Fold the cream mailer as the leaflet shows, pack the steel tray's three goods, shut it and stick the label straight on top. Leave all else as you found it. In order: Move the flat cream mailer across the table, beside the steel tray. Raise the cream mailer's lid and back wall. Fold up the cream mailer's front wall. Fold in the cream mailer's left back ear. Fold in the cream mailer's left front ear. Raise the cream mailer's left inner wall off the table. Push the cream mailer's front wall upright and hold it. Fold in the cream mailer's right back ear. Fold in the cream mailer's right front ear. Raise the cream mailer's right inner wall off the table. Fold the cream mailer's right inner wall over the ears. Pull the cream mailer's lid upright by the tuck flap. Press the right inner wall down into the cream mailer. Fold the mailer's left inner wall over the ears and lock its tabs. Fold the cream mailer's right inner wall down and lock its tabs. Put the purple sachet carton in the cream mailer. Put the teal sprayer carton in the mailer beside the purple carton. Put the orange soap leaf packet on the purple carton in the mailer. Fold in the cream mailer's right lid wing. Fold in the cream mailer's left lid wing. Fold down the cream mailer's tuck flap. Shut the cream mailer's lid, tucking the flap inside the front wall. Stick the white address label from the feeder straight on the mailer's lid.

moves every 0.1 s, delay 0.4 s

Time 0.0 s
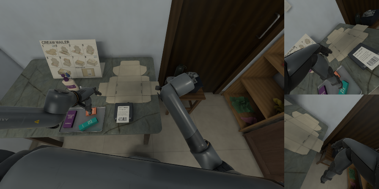C556 R538635347500600500511500599096t517487622i529606624m506607625r482607621e569621246 L437634327500600500488500401096t517513622i529394623m506393625r482393621e379530257 E507556

hold
L500499501
L500496504502499500500
L499492510505498501500e496509493
L498487517507498501500e493517488
L497482522509496501500e492520487
L495476526511494502500e492527485
L493472527512493502500e493534482
L490469527512492502500e494539481
L487467526512490503500e498546484
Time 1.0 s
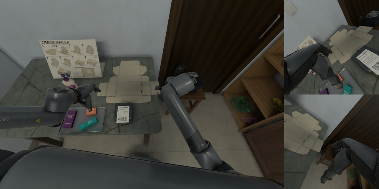C556 R538635347500600500511500599096t517487622i529606624m506607625r482607621e569621246 L436630331499600507490507401096t517513622i529394623m506393625r482393621e378533255 E507556

L484468522511489502500e502548486
L483469518509488501500e506551488
L482472513506487501500e510552492
L484475509504488500500e514551496
L485481504501489499500e518548499
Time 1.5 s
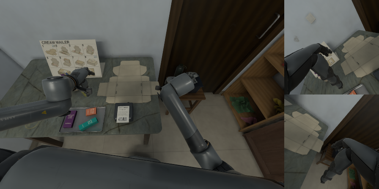C556 R538635347500600500511500599096t517487622i529606624m506607625r482607621e569621246 L431615347493596527504528404096t517513622i529394623m506393625r482393621e375553246 E507556

L487485501499490498500e520545502
L490490499498492498500e521539504
L493494497498494498500e520532504
L495496496497495497500e518526504
L497498497497497497500e515519505
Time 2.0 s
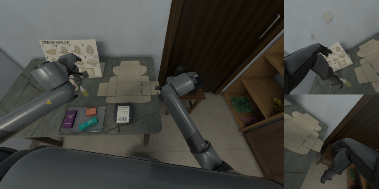C556 R538635347500600500511500599096t517487622i529606624m506607625r482607621e569621246 L421600353486593534525536410096t517513622i529394623m506393625r482393621e381580242 E507556

L499499498498498498500e511513504
L500500499
L500500499
hold
hold
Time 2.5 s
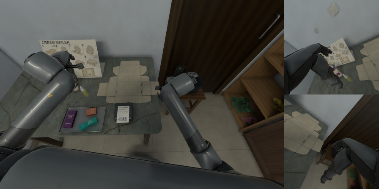C556 R538635347500600500511500599096t517487622i529606624m506607625r482607621e569621246 L418597351489595527537530412096t517513622i529394623m506393625r482393621e392598245 E507556

hold
Lt507496501i500497499m500499500
Lt537474501i501488494m500491498r500496499
Lt558444488i503473483m500475493r499487495
Lt550419468i504469477m500462483r497473485
Lt511413454i503477481m500470484r497470480
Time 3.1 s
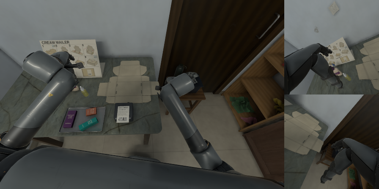C556 R538635347500600500511500599096t517487622i529606624m506607625r482607621e569621246 L418597351489596527538530412096t517513622i529394623m506393625r482393621e393598244 E507556

Lt483436463m500481485
Li501494494m500491491r499490491
Li501494493r500496495
Lt493496498
Lt499499499 E508499
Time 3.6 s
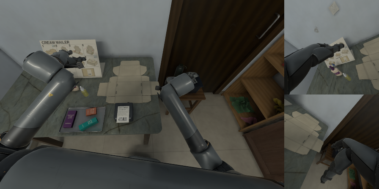C556 R538635347500600500511500599096t517487622i529606624m506607625r482607621e569621246 L418597351489596527538530412042t579418585i532364604m506354608r479363604e393598244 E507556

Lt499499500 E530495
Lt499500500 E560490
Lt499500500 E593485
Lt497499500 E620481
Lt494498500 E640478
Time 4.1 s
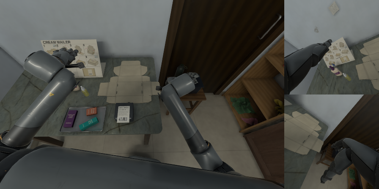C556 R542635345500600500515500599096t517487622i529606624m506607625r482607621e570621243 L422597354490596528534530411027t560397574i533360600m506347601r478356597e393598249 E510556

Lt498499500 E649477
Lt501500500 E647477
Lt501500500 E633479
Lt501500500 E610482
Lt501500500 E579487
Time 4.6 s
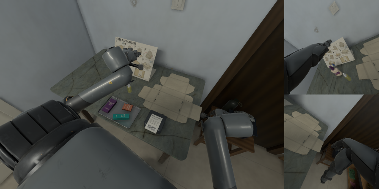C551 R595637306500600500565500576096t517487622i529606624m506607625r482607621e565622205 L498599377506596529482530406026t556396574i533360600m506347601r478356597e418600302 E541551

hold
Lt501501500
Lt499500500
hold
hold
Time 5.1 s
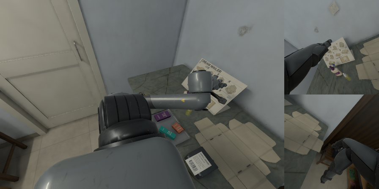C545 R621639236500600500597500523096t517487622i529606624m506607625r482607621e537624172 L584601350522596520430530435027t559397574i533360600m506347601r478356597e476602338 E578545

Lt498499500
hold
Le503506496
Le508517486
Le513525477
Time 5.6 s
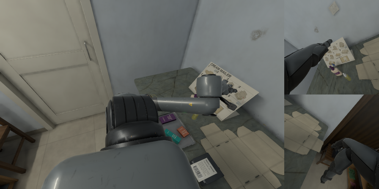C545 R621639231500600500598500519096t517487622i529606624m506607625r482607621e534625170 L589601347522596519428530438027t559397574i533360600m506347601r478356597e480602338 E580545

Le515527472
Le516525470
Le517522469
Le518519469
Le519518467
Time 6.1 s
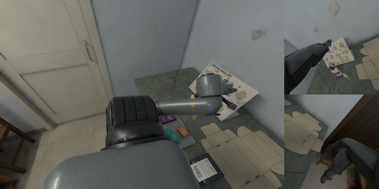C545 R621638231500600500598500519096t517487622i529606624m506607625r482607621e534624170 L589600347522596519428529438027t558397574i533360600m506347601r478356597e483608333 E580545

Le517513472
hold
hold
L500500500
hold
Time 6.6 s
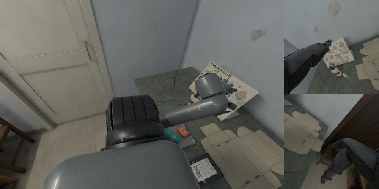C545 R621639231500600500598500519096t517487622i529606624m506607625r482607621e534624171 L589601347523596519428529438027t558397574i533360600m506347601r478356597e492620316 E580545

hold
E496500
E480501
E452501
E420501
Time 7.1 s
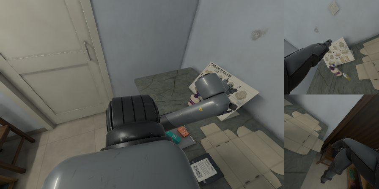C545 R621639231500600500598500519096t517487622i529606624m506607625r482607621e535624170 L589601347522596519428530438027t558397574i533360600m506347601r478356597e494622312 E580545

E390501
E366502
E351502
E346502
E350502
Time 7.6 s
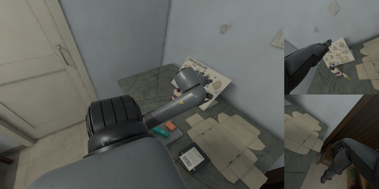C545 R618638258500600500591500541096t517487622i529606624m506607625r482607621e547624179 L561601363518596524443530423027t558397574i533360600m506347601r478356597e476622308 E567545

E365502
E388501
E418501
E452500
hold
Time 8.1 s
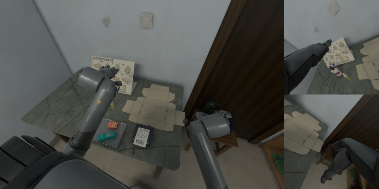C546 R555638337500600500527500596096t517487622i529606624m506607625r482607621e570624232 L438600361493596529523530407027t558397574i533360600m506347601r478356597e426621261 E517546

hold
hold
hold
hold
hold
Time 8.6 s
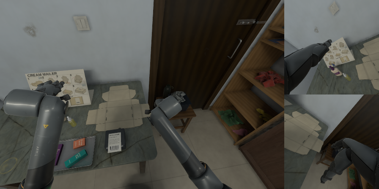C546 R523638348500600500499500600096t517487622i529606624m506607625r482607621e567624252 L404600337485596525548530418027t558397574i533360600m506347601r478356597e420621238 E500546

R501503505510495503500t500502501i500498501m500497500r500497500
R501506510520489507500t500508502i499492501m500492500r501492500
R502507512524487508500t500511501i499489501m500488500r501488500
R502507513525487509500t500511501i499489500m500488500r501488500
R501508514524486509500t500512500i499489500m500488500r501488500
R501510515524486509500t500512500i499488500m500488500r501488500
R501510516525487509500t500511500i499488500m500488500r501488500
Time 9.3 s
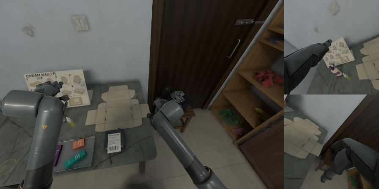C546 R523640350495599514491486599096t517490623i529602625m506604625r482603621e572624246 L403601337485596525549529418027t558397574i533360600m506347601r478356597e421621237 E500546

R501510517525487509500i500495500m500493500r501494500
R500510517524487509500t500509500i500496500m500498500r500495500
R500510519524487509500t500499500m500498500r500498500
R499510520524487509500t500503500i500497500m500497500r500497500
R499509519522488508500t500510498i499493499m500495499
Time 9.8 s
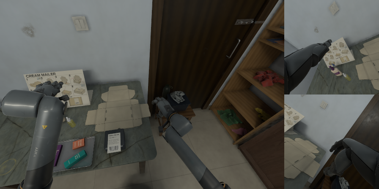C546 R522643360471581551474442577058t517509624i527583625m506584625r484583621e580623236 L403600337485596525549530418027t558397574i533360600m506347601r478356597e420621237 E500546

R500505512514492505500t500501500i500498500m500498500r500499500
Rt500505500i500497500m500497500
Rt500496500i500502500m500501500
Rt500498500
Ri500502500m500501500
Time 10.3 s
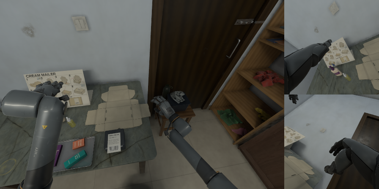C546 R521647371445546570473411537045t517517624i526577625m506578624r485578621e579622249 L403600337485596525549530418027t558397574i533360600m506347601r478356597e420621237 E500546

hold
R500501501 L500501501
R500505500e499505500 L500505500e502505501
R499510499e499512500 L500511499e502512501
R500516500e500518499 L500516499e500518502
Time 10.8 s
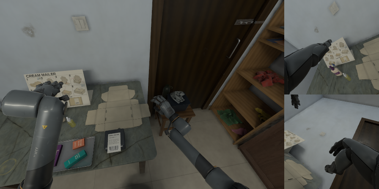C546 R521647372443542570473409533045t517516623i526577624m506578624r485578621e579622252 L403600337485596525549530418027t558397574i533360600m506347601r478356597e420621238 E500546

R500521500e500521500 L500521500e500521501
R500525500e499521501 L500525501e501522498
R500526500e498521502 L500526500e501521497
R499522500e499521501 L500522500e500521499
R500522500e499521501 L500522500e500521500
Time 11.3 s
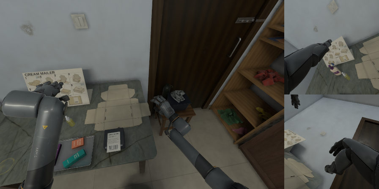C546 R521647372443543570473409533045t517516623i526577625m506577624r485578621e579622252 L403601337485596525549529418027t558397574i533360600m506347601r478356597e421622238 E500546

R500522500e500521500 L500522500e500521500
R500521500e500521500 L500521500e500521500
R500521500e500521500 L500521499e500521500
R500521500e500521500 L500520499e500521501
R500520500e500521500 L500520500e500521502
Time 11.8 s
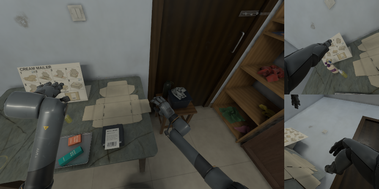C546 R521649372443542570473409533045t517516623i526577625m506577624r485578621e578623252 L403602337485596525549529418027t558397574i533360600m506347601r478356597e421623236 E500546

R500520500e500521499 L500520500e500521502
R500521500e500521500 L500521500e500521501
R500521500e500521500 L501521500e500521500
R500520500e500520500 L501521500e500520500
R500520500e500520500 L500520500e500520501
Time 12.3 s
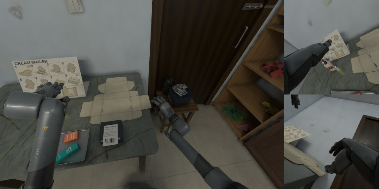C546 R521649372443542570473409533045t517516623i526577625m506577624r485578621e578622252 L403602337485596525549530418027t558397574i533360600m506347601r478356597e421622236 E500546

R500519499e501520499 L500519500e499520501
R500517500e501520499 L500516500e498520503
R500512500e502518498 L500512500e498517506
R500505500e502510499 L500506500e499510504
hold
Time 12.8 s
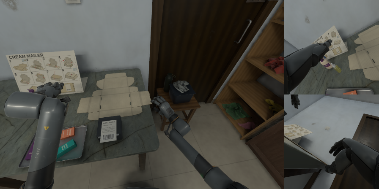C546 R521649372443542570473409533045t517516623i526577625m506577624r485578621e578622252 L403602337485596525549530418027t558397574i533360600m506347601r478356597e421622236 E500546

hold
hold
R500501500
Ri500501500
R498504503t500495500i500505500m500505500r500505500
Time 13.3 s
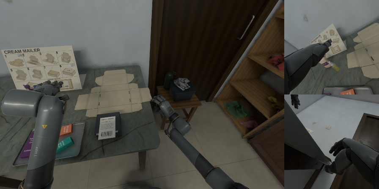C546 R521647372443542570473409533045t517516623i526577625m506577624r485578621e579622252 L403600337485596526549530418027t558397574i533360600m506347601r478356597e421622238 E500546

R494510509
R490512512
R487511512500499500500
R485507511
R483503510
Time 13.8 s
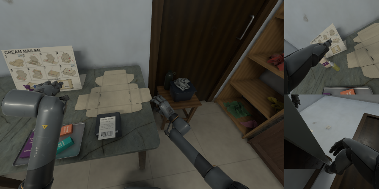C546 R521648373443542570473409533050t517514623i527580625m506580624r484580621e578622253 L403600337485596525549530418027t558397574i533360600m506347601r478356597e421622238 E500546

R485504507
R489506505
R494506503
hold
Ri500497500
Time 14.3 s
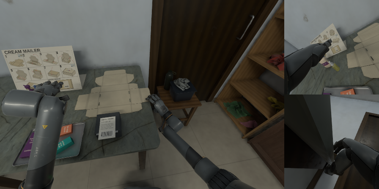C546 R513652379442542570473409532055t517512623i527583625m506583624r484582621e571621261 L403600337485596525549530418027t558397574i533360600m506347601r478356597e421622238 E500546

Rm500497500
Ri500496500m500496500
Rr500498500
Ri500495500
R500505500m500495500
Ri499494501r500498499
hold
R500504501m500495500
R502504500i499494500m500495500
R505504499m500495500r500499500
R508504498r500500501
R512504497
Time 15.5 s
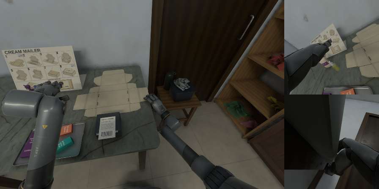C546 R510653380442541570474409531057t517511623i527584625m506584625r484583621e568621264 L403600337485596526549530418027t558397574i533360600m506347601r478356597e421622238 E500546

R514504496i499494499
R514504495m500495499
R513504496
R512504497
R508504498
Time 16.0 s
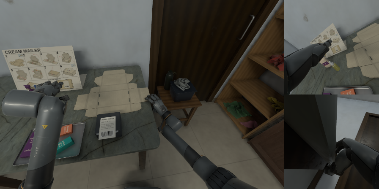C546 R514652379442541570473409532056t517511623i527583625m506583625r484582621e571621262 L403600337485596525549530418027t558397574i533360600m506347601r478356597e421622238 E500546

hold
hold
hold
R502502500t500505500i500499500m500499500r500495500
R502499500499501500500
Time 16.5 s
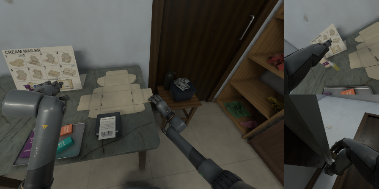C546 R518652378442542570473409532055t517511623i527582625m506582625r484582621e574621260 L403600337485596526549530418027t558397574i533360600m506347601r478356597e421622238 E500546

R501497501t500505500i500499500r500495500
R500496503t500504500i500499500m500500499r500501500
R499496504t500504500i500501500m500501500
R498496504i500501500m500501500
R497497503t500503500
R498497503t500503500
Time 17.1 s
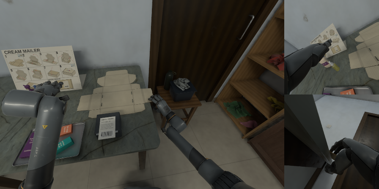C546 R518651378442542570473409533050t517516623i527582625m506582625r485578621e574621259 L403600337485596525549530418027t558397574i533360600m506347601r478356597e421622238 E500546

R499497502t500503500
R499497501t500503500
R499497501t500503500
R499497501
R499496501t500502500
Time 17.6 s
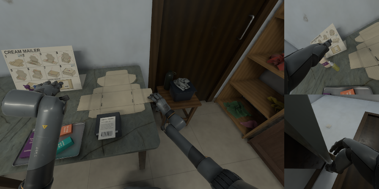C546 R517649380442542570473409533045t517521623i527583625m506582624r484580621e573621261 L403600337485596525549530418027t558397574i533360600m506347601r478356597e421622238 E500546

R499496501t500502500
R499497501t500502500
R499498501t500502500
R500497501t500502500
R500497501t500502500
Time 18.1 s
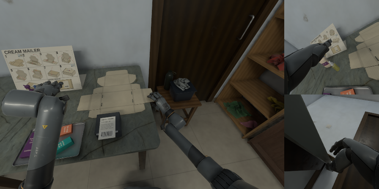C546 R516648380442542570473409533042t517524624i527583625m506582624r484580621e574620261 L403600337485596525549530418027t558397574i533360600m506347601r478356597e421622238 E500546

R500498501t500502500
Rt500502500
Rt500502500
hold
Rt500498500i500499500
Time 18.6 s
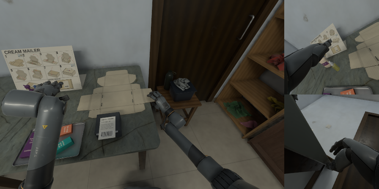C546 R516646381442542570473409533039t517527623i527583625m506582624r484580621e574620261 L403600337485596525549530418027t558397574i533360600m506347601r478356597e421622238 E500546

Rt500505498i500495500m500497500r500499500
Rt500499500i500498500m500498500r500498500
Rt500500501i500495500m500495500r500495500
Ri500495500m500495500r500495500
Rt500501500m500495500r500495500
Rt500504500i500495500m500495500r501494500
Ri500495500m500495500r501494500
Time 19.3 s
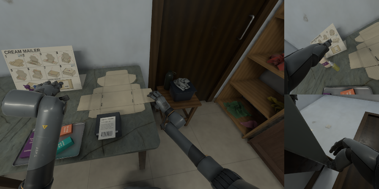C546 R516646381442542570473409533034t517530623i527580625m506580625r485579621e574620261 L403600337485596525549530418027t558397574i533360600m506347601r478356597e421622238 E500546

Ri500495500m500495500r501494500
Rt500504500i500495500m500495500r501494500
Rt500504500i500495500m500495500r501494500
Rt500504500i500495500m500495500r501494500
Rt500504500i500495500m500495500r501494499
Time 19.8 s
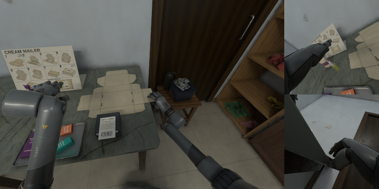C546 R516646381442542570473409533022t517533624i526571625m506571625r485569621e574620261 L403600337485596525549530418027t558397574i533360600m506347601r478356597e421622238 E500546

Rt500505500i500495500m500495500r501494499
Rt500505500i500495500m500495500r501494500
Rt500501500i500495500m500495500
Rt500500499i499495500m500495500r500501500
Rt500500499i500499500m500495500
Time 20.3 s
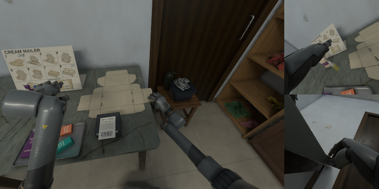C546 R516646381442542570473409533009t517538624i525563625m506564625r486559621e574620261 L403600337485596525549530418027t558397574i533360600m506347601r478356597e421622238 E500546

Rt501512496i500495498m500498499r500497499
Rt502524491i499489496m500496497r500497499
Rt504533485i499483493m500492496r500495498
Ri499482492m500490495r500494498
hold
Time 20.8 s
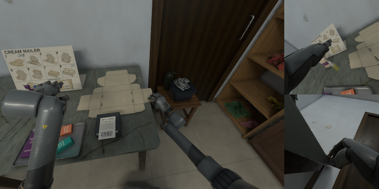C546 R516646381442542570474409532004t517539624i525559625m506559625r486558621e574620261 L403600337485596525549530418027t558397574i533360600m506347601r478356597e421622238 E500546

R500502500
R500497500
R500489502t505527486
R501482503
R501477504
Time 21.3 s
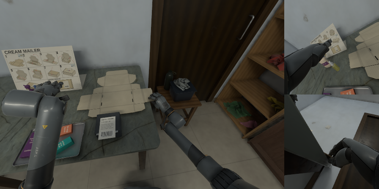C546 R516646381442541571474409531000t517543623i525559624m506560624r486558621e573620262 L403600337485596525549530418027t558397574i533360600m506347601r478356597e421622238 E500546

R499472505501500500500
R496467508504499499500
R495465509506499498500
R495463510507499499500
R495462509507499499500t505526487r500494497
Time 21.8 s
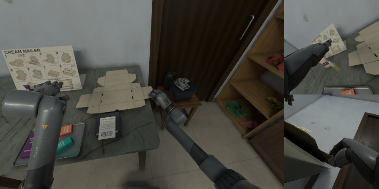C546 R516635383442541570474409532000t517544622i525558624m506558624r487557621e577620261 L403600337485596525549530418027t558397574i533360600m506347601r478356597e421622238 E500546

R494461508507499498500
R494461506505499497500
R494459505503499496500
R494459503502499494500
R493459502502499494500
